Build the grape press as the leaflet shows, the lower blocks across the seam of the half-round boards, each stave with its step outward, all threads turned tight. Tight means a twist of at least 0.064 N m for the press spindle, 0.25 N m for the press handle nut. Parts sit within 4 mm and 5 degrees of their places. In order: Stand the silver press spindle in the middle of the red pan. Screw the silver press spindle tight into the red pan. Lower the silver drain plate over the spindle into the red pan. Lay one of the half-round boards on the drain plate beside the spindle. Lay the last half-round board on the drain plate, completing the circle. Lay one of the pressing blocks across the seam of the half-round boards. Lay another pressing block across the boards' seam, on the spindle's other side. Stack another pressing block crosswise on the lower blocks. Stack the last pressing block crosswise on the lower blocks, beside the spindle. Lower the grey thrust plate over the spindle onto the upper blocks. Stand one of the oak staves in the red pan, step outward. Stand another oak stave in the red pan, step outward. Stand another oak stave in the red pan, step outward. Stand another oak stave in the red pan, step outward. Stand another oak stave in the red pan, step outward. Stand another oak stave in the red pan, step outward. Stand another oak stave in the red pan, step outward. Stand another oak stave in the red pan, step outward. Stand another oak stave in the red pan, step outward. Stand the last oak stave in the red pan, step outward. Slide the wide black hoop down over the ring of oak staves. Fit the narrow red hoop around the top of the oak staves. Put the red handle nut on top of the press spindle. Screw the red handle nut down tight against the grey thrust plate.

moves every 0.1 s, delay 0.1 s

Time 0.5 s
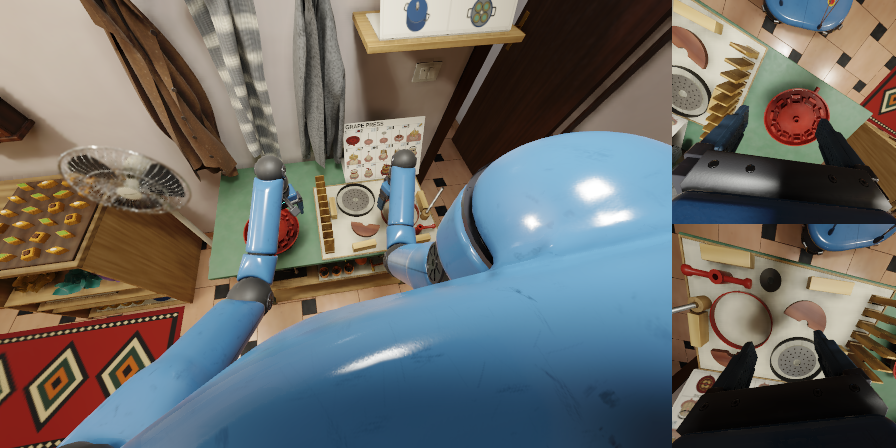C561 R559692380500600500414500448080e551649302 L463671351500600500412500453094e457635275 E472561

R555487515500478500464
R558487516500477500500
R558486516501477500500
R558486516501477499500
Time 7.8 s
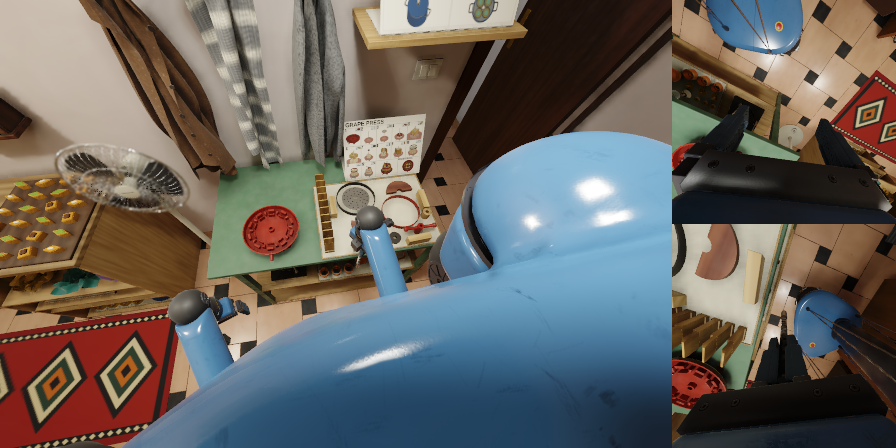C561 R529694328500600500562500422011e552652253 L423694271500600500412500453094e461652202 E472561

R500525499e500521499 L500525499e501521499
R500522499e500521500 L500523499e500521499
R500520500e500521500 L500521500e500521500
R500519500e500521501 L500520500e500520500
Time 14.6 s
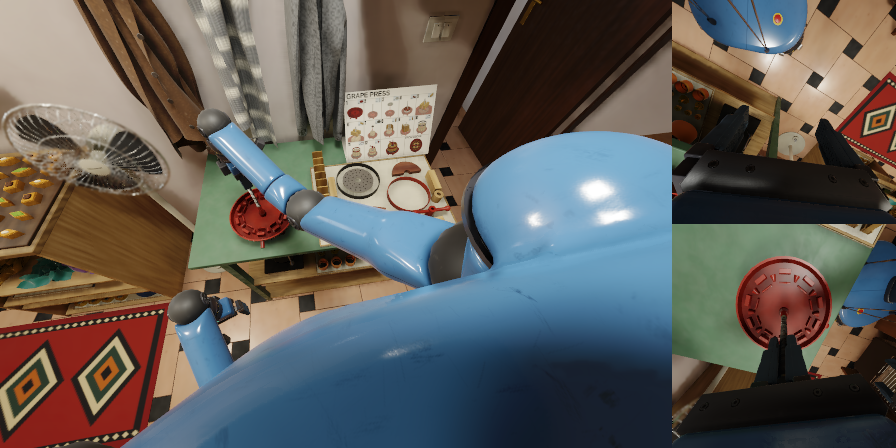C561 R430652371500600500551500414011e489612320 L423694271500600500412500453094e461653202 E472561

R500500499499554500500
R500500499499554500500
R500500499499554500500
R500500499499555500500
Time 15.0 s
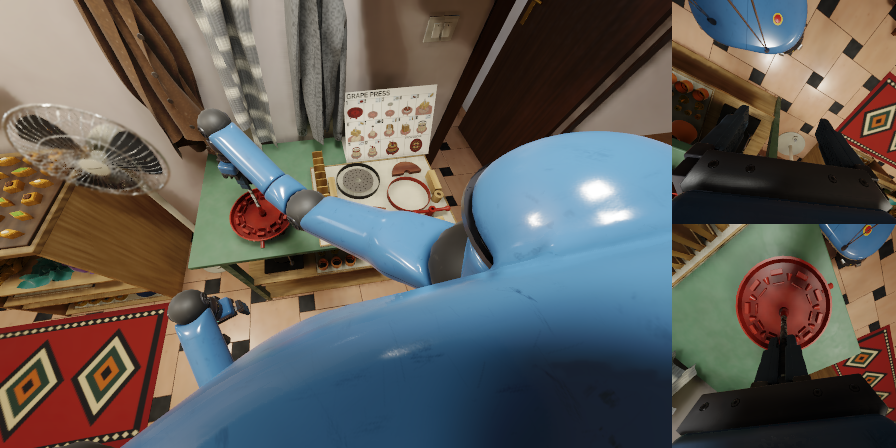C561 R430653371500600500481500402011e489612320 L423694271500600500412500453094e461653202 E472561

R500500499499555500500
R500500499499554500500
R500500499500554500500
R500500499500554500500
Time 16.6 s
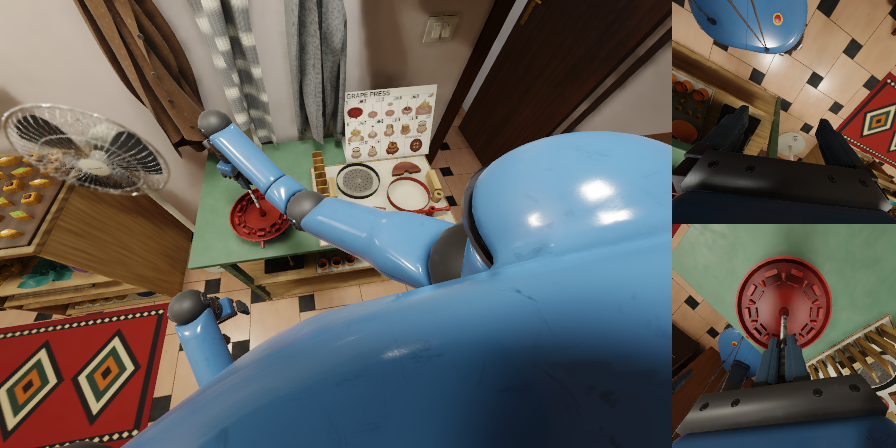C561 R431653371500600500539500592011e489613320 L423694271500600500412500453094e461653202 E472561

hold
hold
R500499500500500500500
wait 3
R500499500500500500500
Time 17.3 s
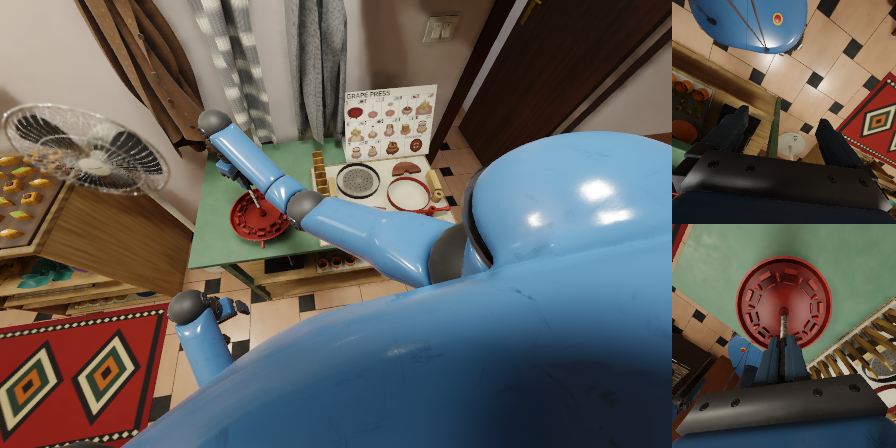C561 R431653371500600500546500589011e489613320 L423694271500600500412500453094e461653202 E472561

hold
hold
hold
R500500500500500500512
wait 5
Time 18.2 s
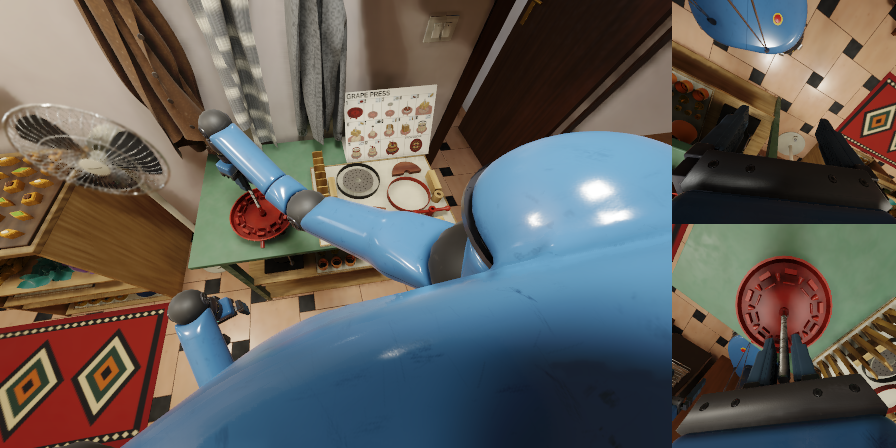C561 R431653371500600500546500589023e489613320 L423694271500600500412500453094e461653202 E472561

R500499499500495500500
R500500499500479500500
R500500499500463499500
R500500500500452499500
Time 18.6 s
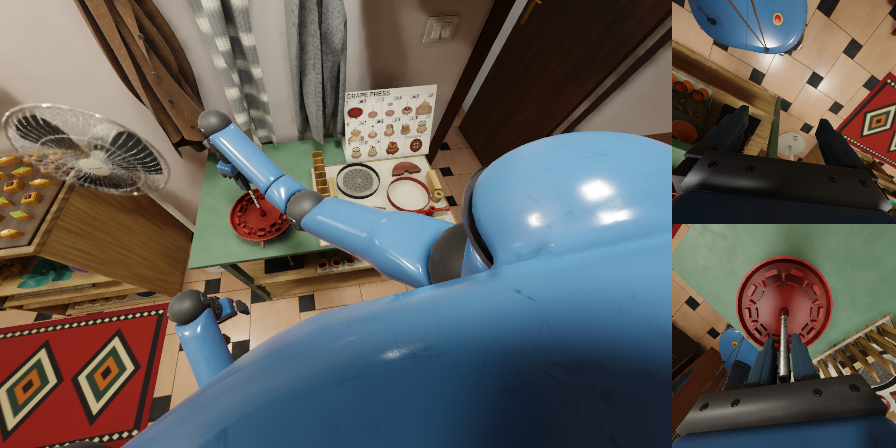C561 R431653371500600500533500594023e489613320 L423694271500600500412500453094e461653203 E472561

R500500500500447500500
R501500500500446500500
R501500500500445500500
R500499500500445500500
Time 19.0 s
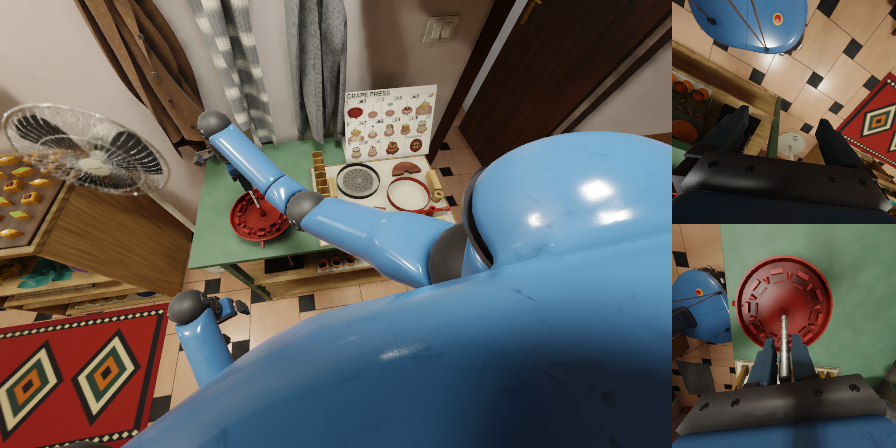C561 R431653371501600501457500590023e489613320 L423694271500600500412500453094e461653202 E472561

R500499500499446500500
R500500500499446500500
R500500500500445500500
R500500500500445500500
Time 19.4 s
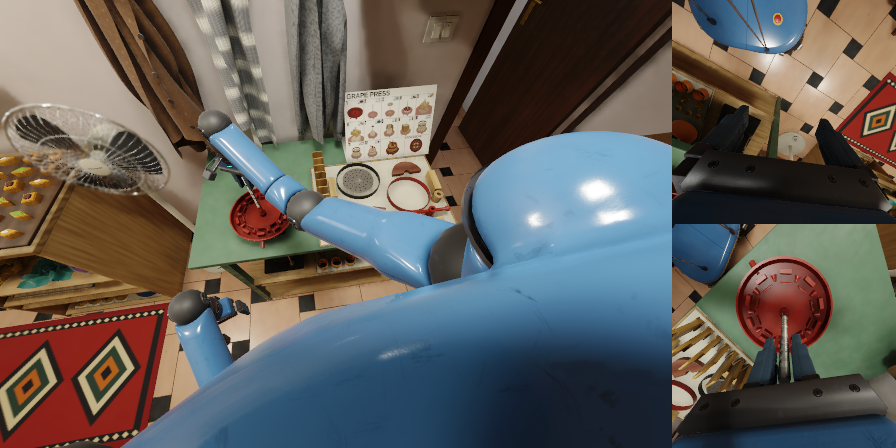C561 R431653371500600500402500518023e489613320 L423694271500600500412500453094e461653202 E472561

R500500500500446500500
R500499500500446500500
R500499499500445500500
R500500499500445500500
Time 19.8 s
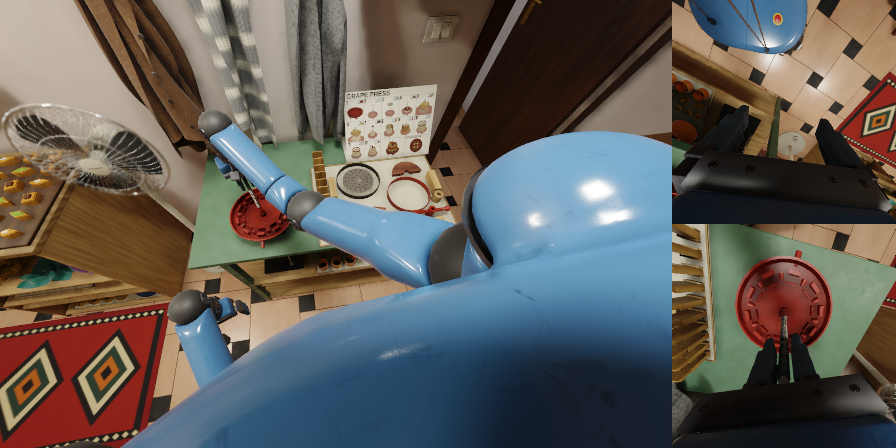C561 R431653371500600501415500448023e489613320 L423694271500600500412500453094e461653202 E472561

R500500500500446500500
R500500500500445500500
R500499500500445500500
R500500500500445500500
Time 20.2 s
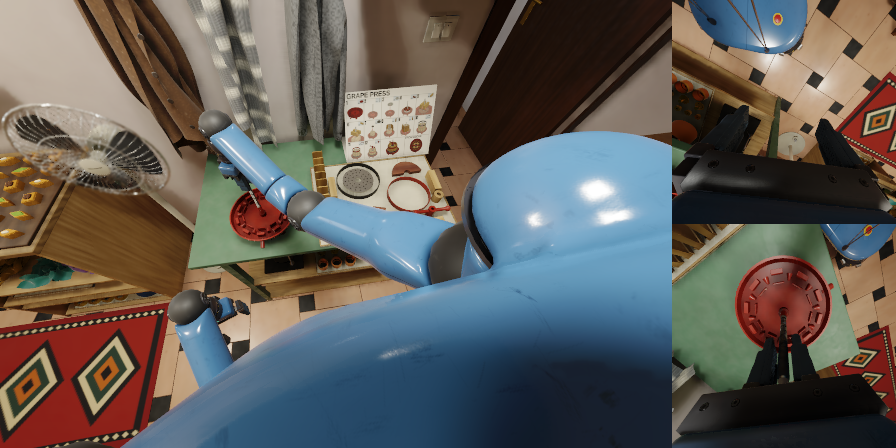C561 R430653371500600500493500400023e489613320 L423694271500600500412500453094e461653202 E472561

R500500500500446500500
R501500500500446500500
R501499500500445500500
R500499500500445500500
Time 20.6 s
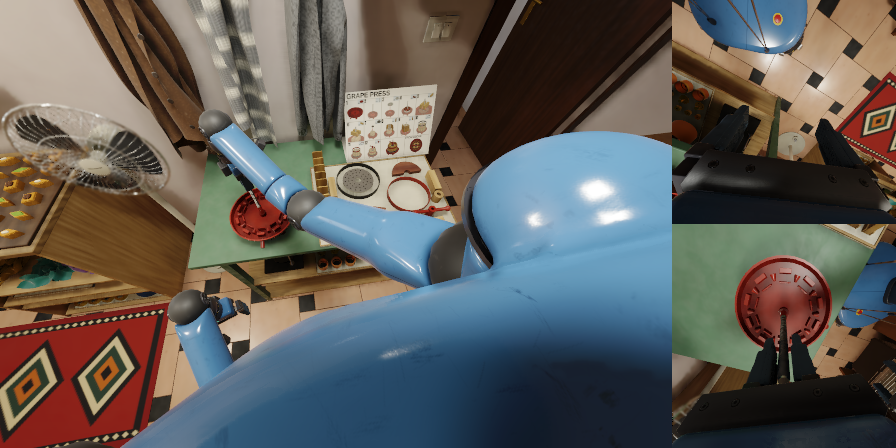C561 R431653371500600500569500428023e489613320 L423694271500600500412500453094e461653202 E472561

R500499500500446500500
R500500499500450500500
R500500499500459500477
R500500500500477500500
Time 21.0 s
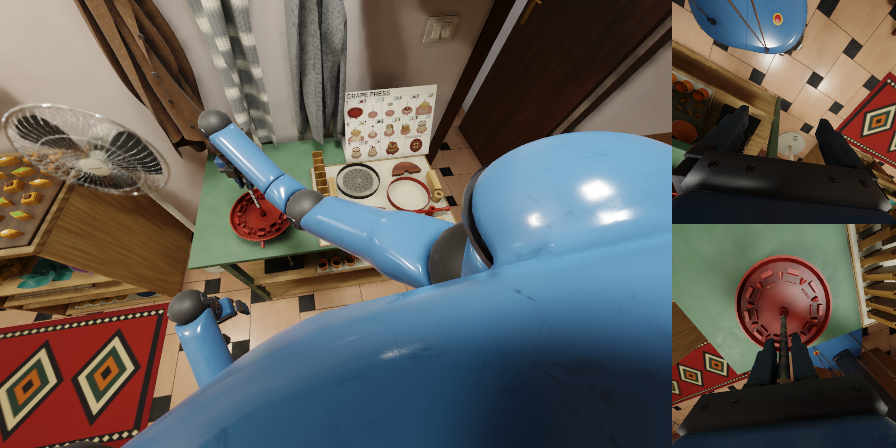C561 R431653371501600499600499498023e489612320 L423694271500600500412500453094e461653202 E472561

hold
hold
hold
R500500500500500500500
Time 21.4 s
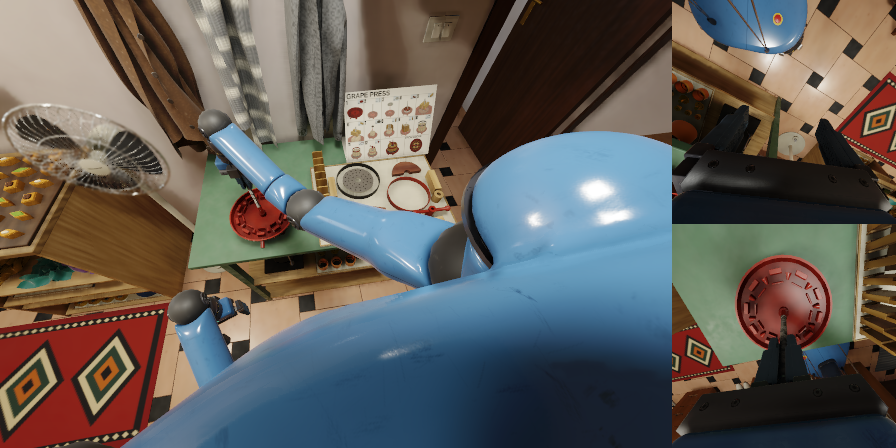C561 R431653371501600500599500511011e489612320 L423694271500600500412500453094e461653202 E472561

R500500500500504500500
R500500500500520500500
R500500500500537500500
R500500500500548500500
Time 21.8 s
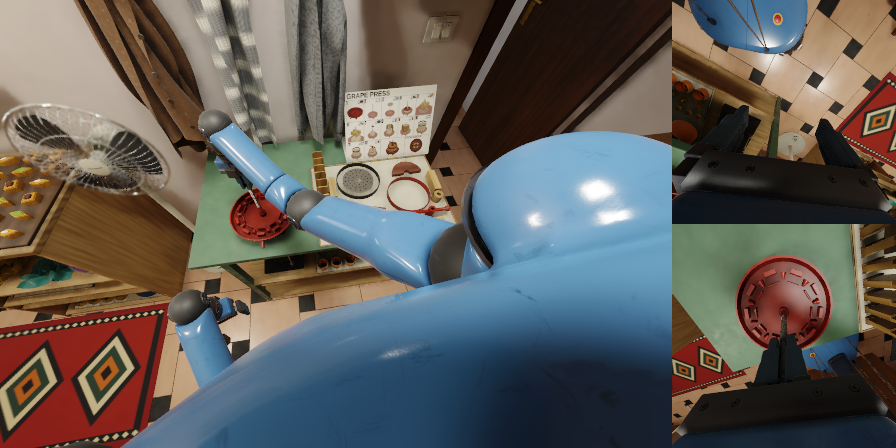C561 R431653371500600499599500489011e489612320 L423694271500600500412500453094e461653203 E472561

R500500500500553500500
R500500500500554500500
R500500500500555500500
R500500500500555500500
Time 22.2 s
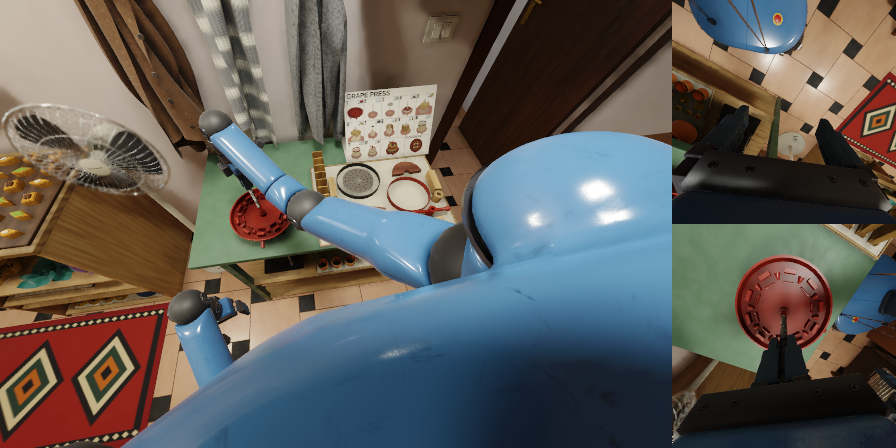C561 R430653371500600500561500421011e489613320 L423694271500600500412500453094e461653202 E472561

R501500499500554500500
R501500499500554500500
R501500499500555500500
R501500499500555500500
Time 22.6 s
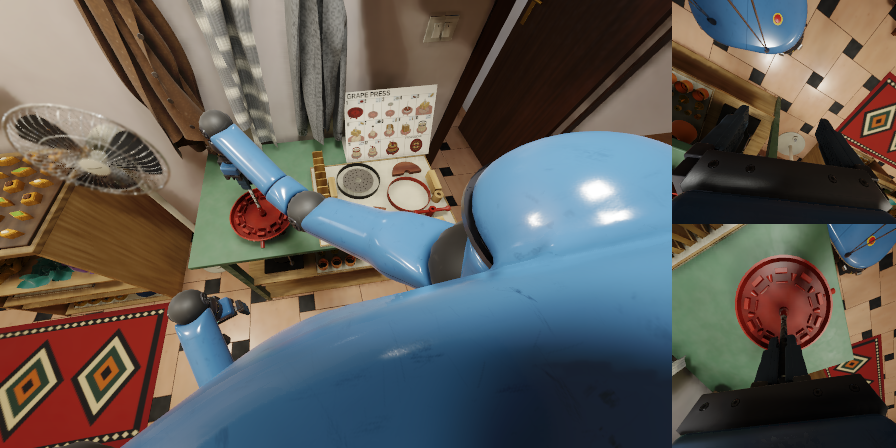C561 R431653371499600500482500402011e490613319 L423694271500600500412500453094e461653202 E472561

R501500499500554500500
R500500499500554500500
R500500499500555500500
R501500499500555500500
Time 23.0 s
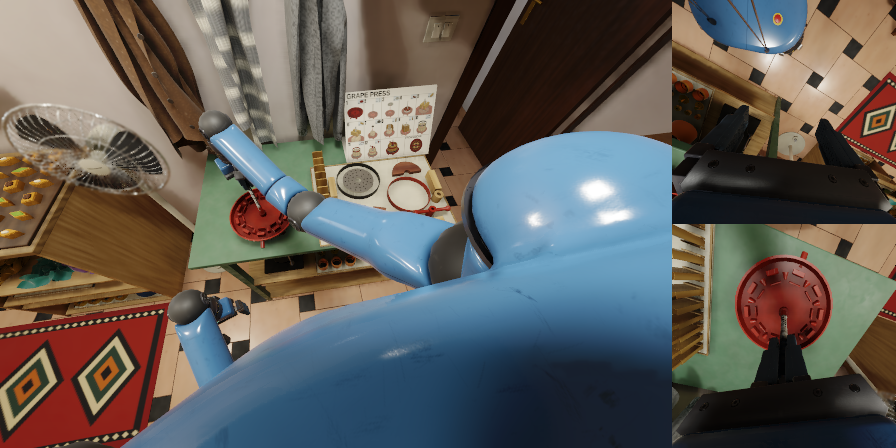C561 R430653371500600501415500448011e489613319 L423694271500600500412500453094e461653202 E472561

R501500499500554500500
R500500499500555500500
R500500499500555500500
R500500499500554500500
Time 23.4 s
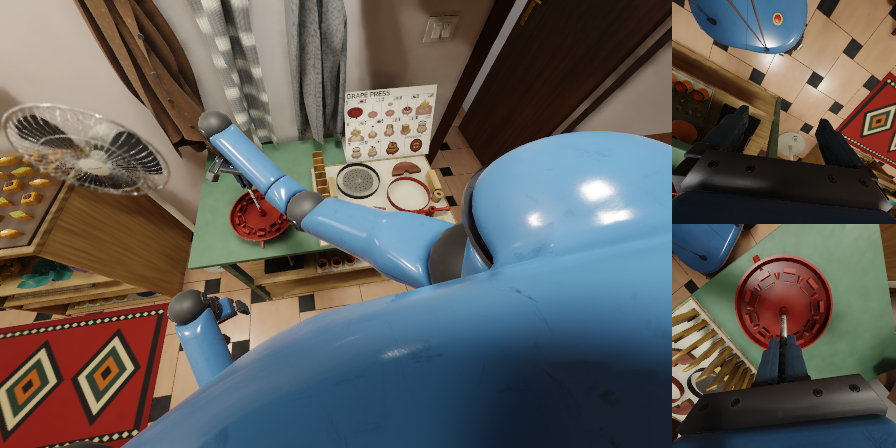C561 R431654371500600501404500529011e489613319 L423694271500600500412500453094e461653202 E472561

R500500499500554500500
R500500499500555500500
R500500499500555500500
R500500499500555500500
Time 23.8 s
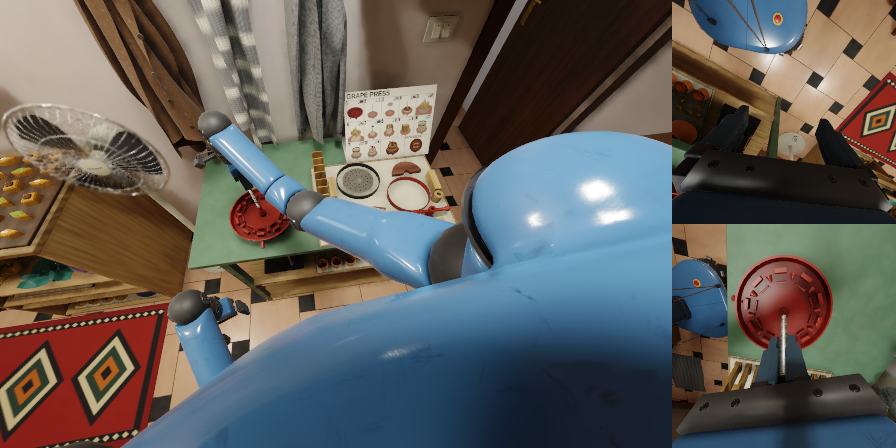C561 R431654371501600501458500591011e489613320 L423694271500600500412500453094e461653202 E472561

R500500499500554500500
R500500499500549500500
R500500499500541500512
R500500499500523500500
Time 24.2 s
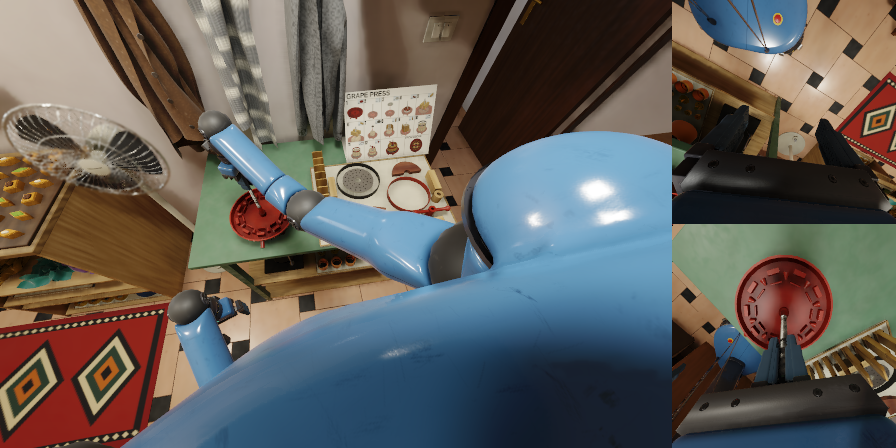C561 R431654371501600500533500594011e489613320 L423694271500600500412500453094e461653202 E472561

R500500499500507500500
hold
R500499500500500500500
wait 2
R500500501500497500500
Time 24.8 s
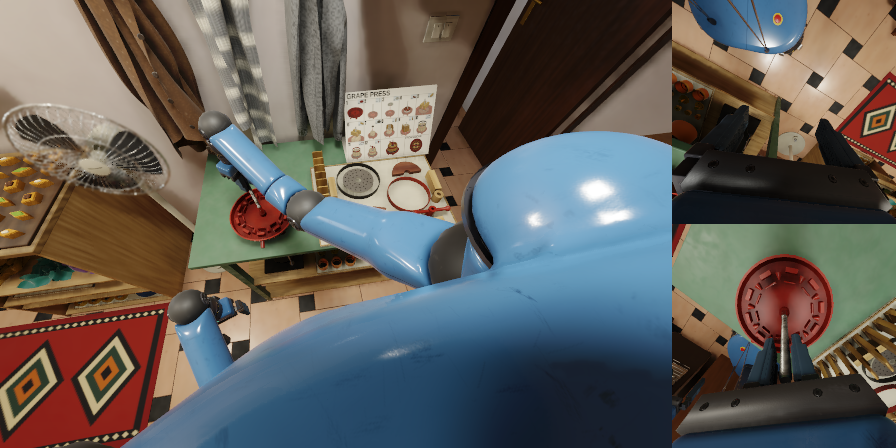C561 R431654371501600500546500589023e489613320 L423694271500600500412500453094e461653203 E472561

R500500500500481500500
R500499500500464500500
R500500500500453500500
R500500500500448500500
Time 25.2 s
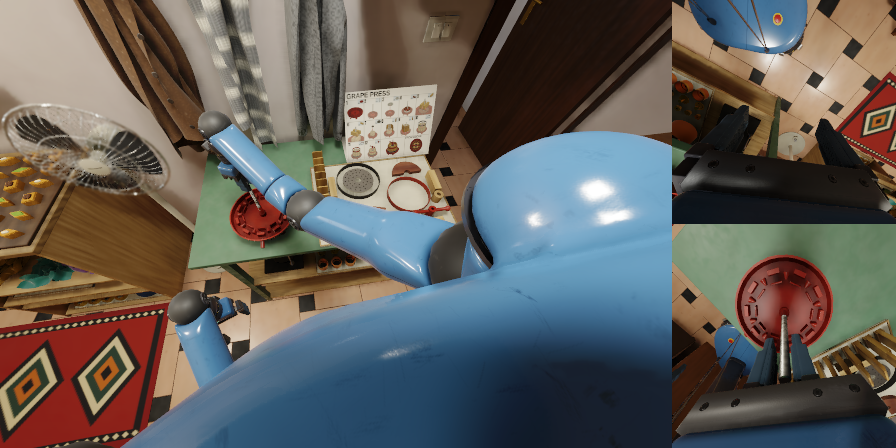C561 R431654371501600500527500596023e489613320 L423694271500600500412500453094e461653202 E472561

R501500500500446500500
R500499500500445500500
R500499500500445500500
R500500500500446500500
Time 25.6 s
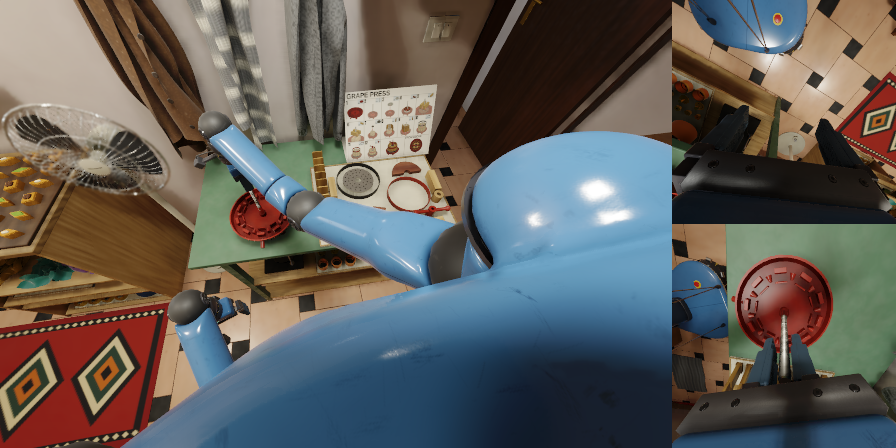C561 R431654371501600501441500580023e489613320 L423694271500600500412500453094e461653202 E472561

R500500500500446500500
R500499500499445500500
R500500500499445500500
R500500500500446500500
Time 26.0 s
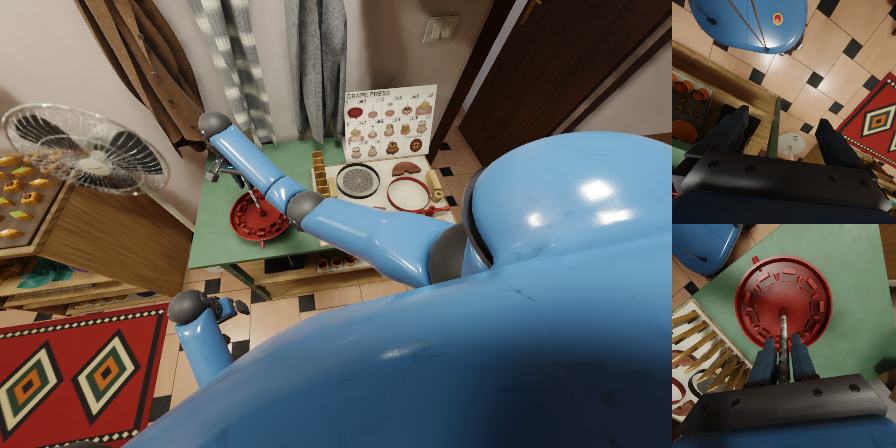C561 R431654371500600501400500510023e489613320 L423694271500600500412500453094e461653202 E472561

R500500499500446500500
R500499499500445500500
R500499500500445500500
R501500500500446500500
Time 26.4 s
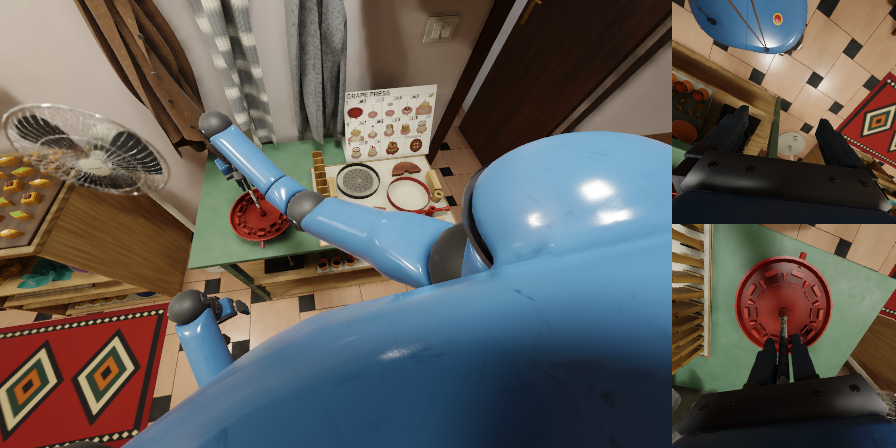C561 R430654371500600500420500441023e489613320 L423694271500600500412500453094e461653202 E472561

R501500500500446500500
R500500500500445500500
R500499500500445500500
R500499499500445500500
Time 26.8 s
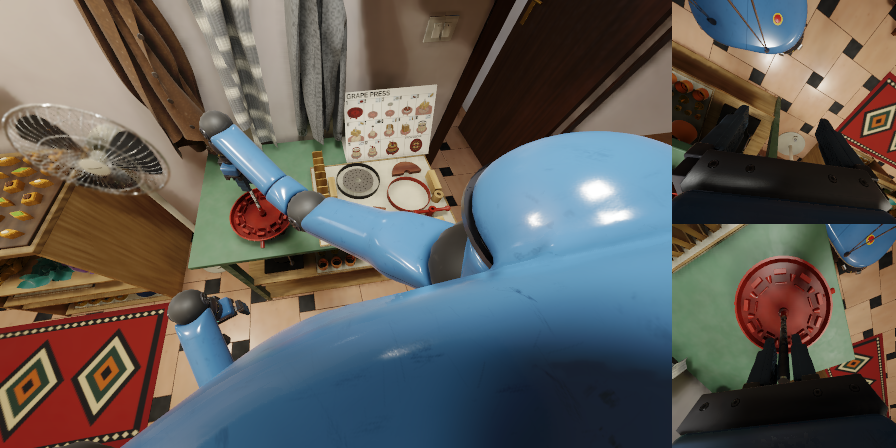C561 R431654371500600500501500400023e489613320 L423694271500600500412500453094e461653202 E472561

R500500500500445500500
R500500500500446500500
R500499500500446500500
R500499500500446500500
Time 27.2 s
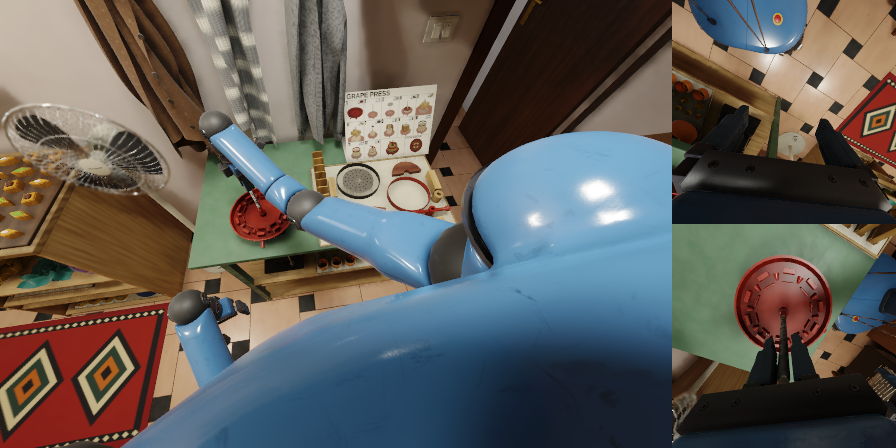C561 R431654371500600500575500434023e489613320 L423694271500600500412500453094e461653202 E472561

R500500500500450500500
R500500499500457500477
R500500499500475500500
R501500500500492500500
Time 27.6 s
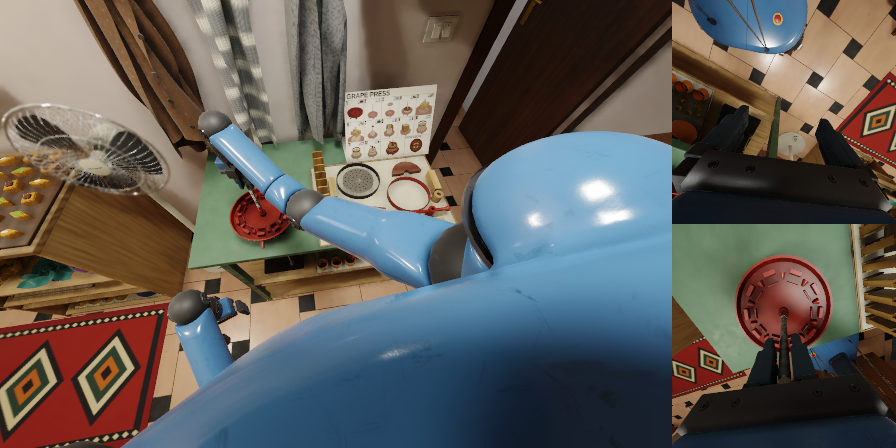C561 R430654371501600500600499504023e489612320 L423694271500600500412500453094e461653202 E472561

hold
hold
hold
R500500500500503500500
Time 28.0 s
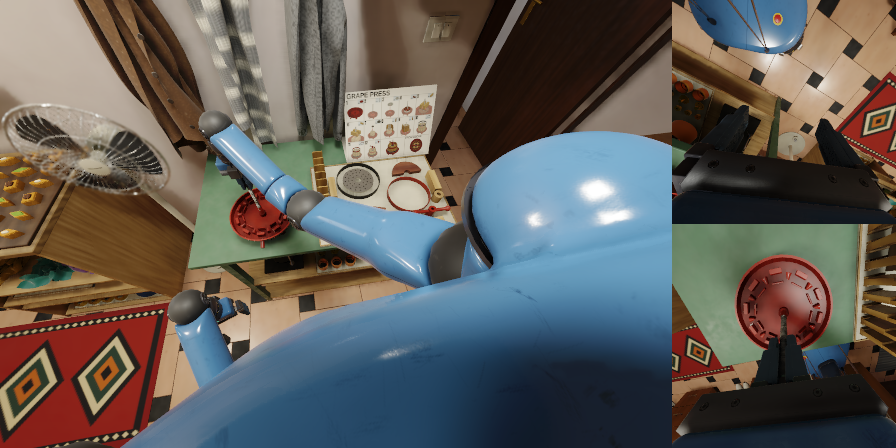C561 R431654371500600500599500511011e489613320 L423694271500600500412500453094e461653202 E472561

R500500500500519500500
R500500500500536500500
R500500500500547500500
R500500500500552500500
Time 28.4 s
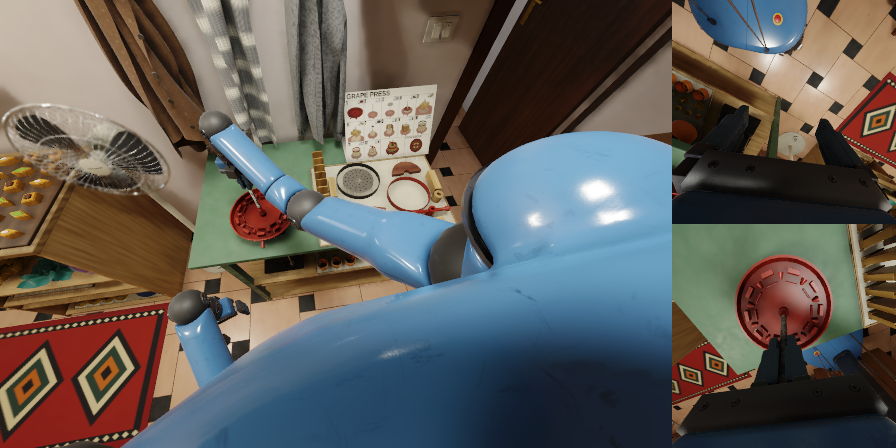C561 R431654371500600500598500482011e489613320 L423694271500600500412500453094e461653203 E472561

R500500500500554500500
R500500500500555500500
R501500500500555500500
R501500500500554500500
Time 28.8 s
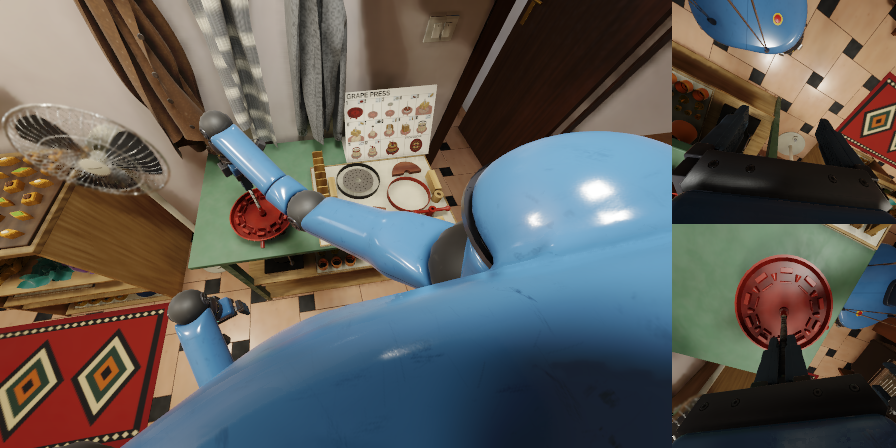C561 R430654371500600500563500422011e489613320 L423694271500600500412500453094e461653202 E472561

R501500500500554500500
R501500499500555500500
R501500499500555500500
R501500499500555500500
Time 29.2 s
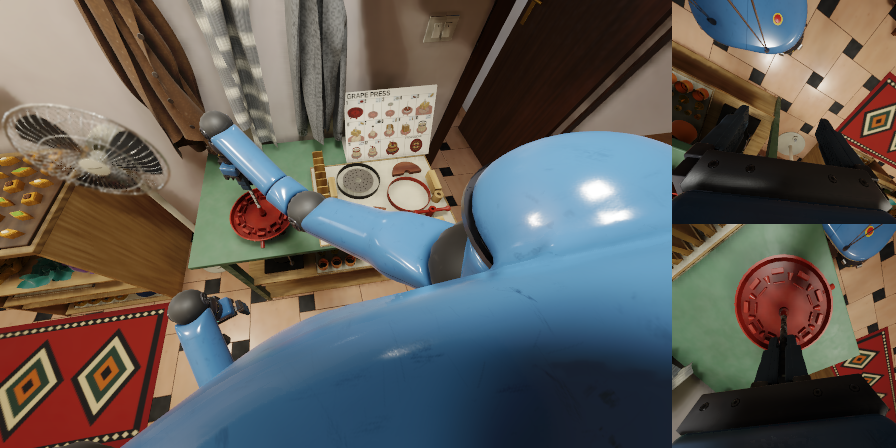C561 R431654371499600500474500404011e490613320 L423694271500600500412500453094e461653202 E472561

R501500499500555500500
R501500499500554500500
R501500499500554500500
R501500499500555500500
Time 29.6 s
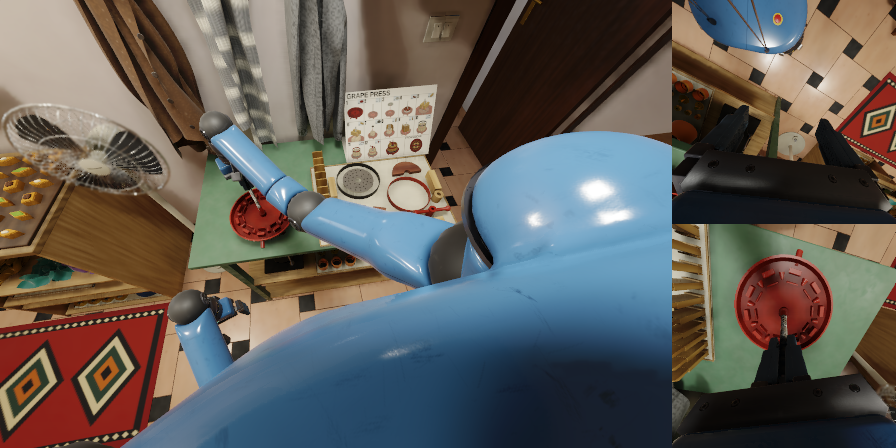C561 R431654371500600501411500455011e490613319 L423694271500600500412500453094e461653202 E472561

R500500499500555500500
R500500499500554500500
R500500499500554500500
R500500499500555500500
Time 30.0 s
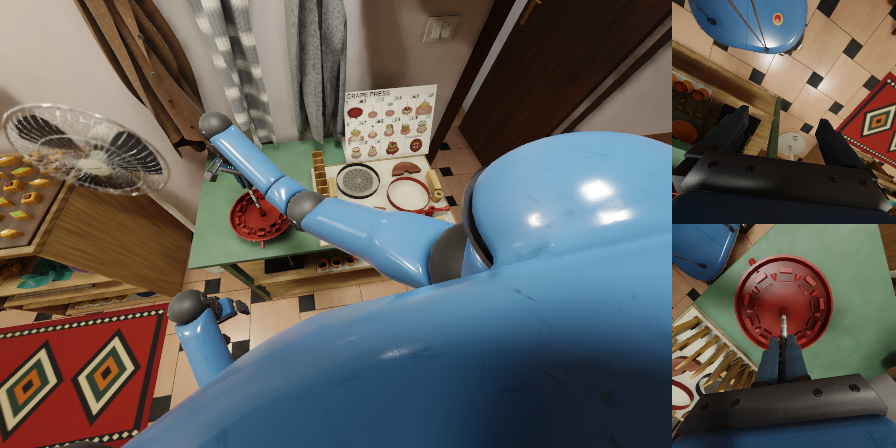C561 R431654371500600501407500537011e489613320 L423694271500600500412500453094e461653202 E472561

R500500499500555500500
R500500499500555500500
R500500499500554500500
R500500499500553500500
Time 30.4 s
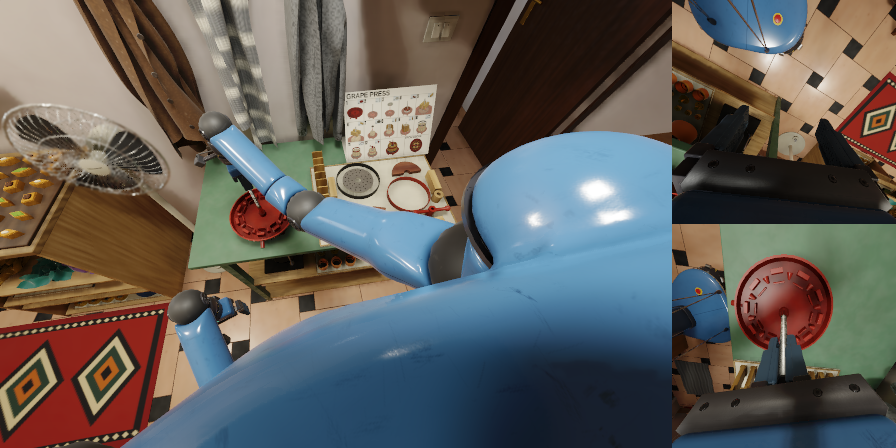C561 R431654371501600501456500590011e489613320 L423694271500600500412500453094e461653202 E472561

R500500499500550500500
R500500499500543500512
R500500499500526500500
hold
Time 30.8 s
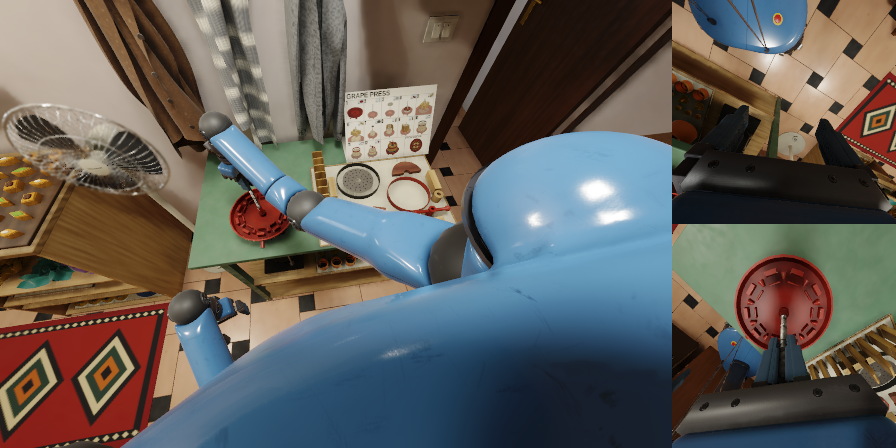C561 R431654371501600500532500595011e489613320 L423694271500600500412500453094e461653202 E472561

hold
hold
hold
R500499501500481500500
R500499501500462500500
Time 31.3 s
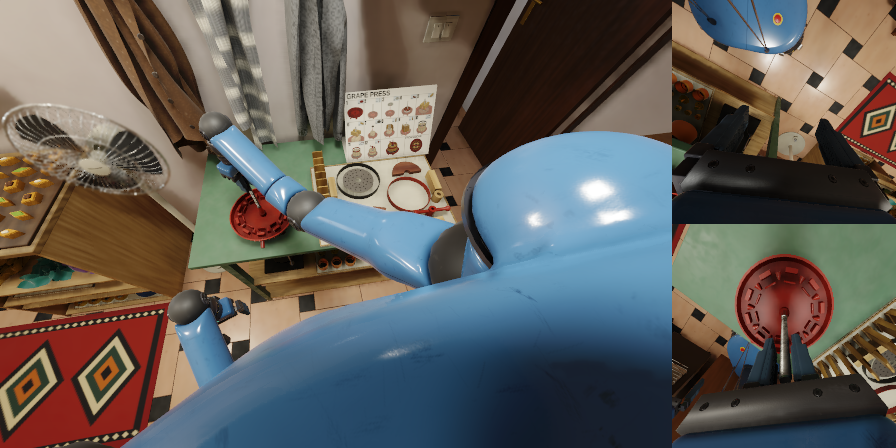C561 R431654371501600500546500589023e489613320 L423694271500600500412500453094e461653203 E472561

R500500500500452500500
R500500499500448500500
R500500500500446500500
R500500500500445500500
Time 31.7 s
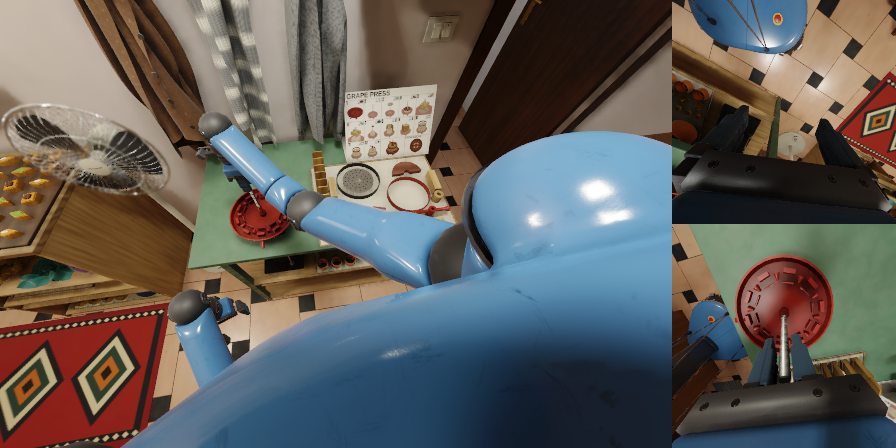C561 R431654371501600500489500599023e489613320 L423694271500600500412500453094e461653202 E472561

R500500500500446500500
R500499500500446500500
R500499500500445500500
R500500500500445500500
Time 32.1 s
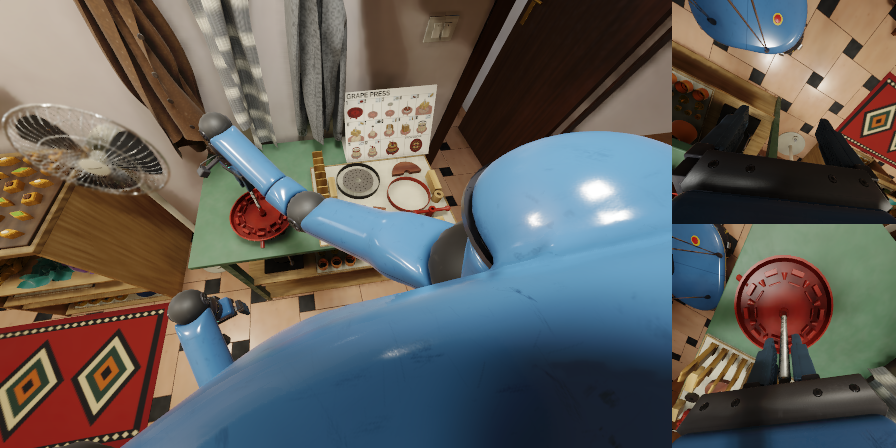C561 R430654371500600501413500550023e489613319 L423694271500600500412500453094e461653202 E472561

R500500500500446500500
R501500500500446500500
R501500499500445500500
R500500499500445499500
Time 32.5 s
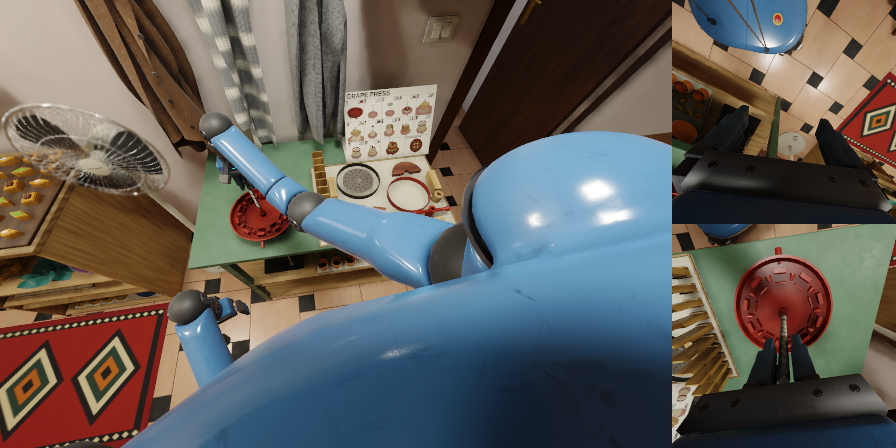C561 R430654371500600501402500479023e490614319 L423694271500600500412500453094e461653202 E472561

R500500500500445499500
R500499500500446500500
R500499500500446500500
R500500500500445500500
